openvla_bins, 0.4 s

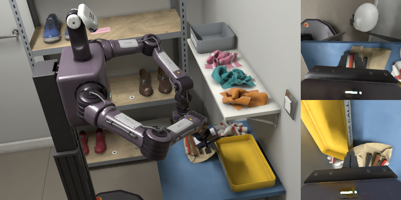R 294 217 1634, 46 49 74, -85 49 21, 2. L 178 160 1832, 9 82 57, 100 -10 -1, 22. Base. Camera 1207, -9 -82 -57

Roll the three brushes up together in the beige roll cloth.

128 128 128 128 128 128 0 128 128 127 128 128 127 51 128 128 128
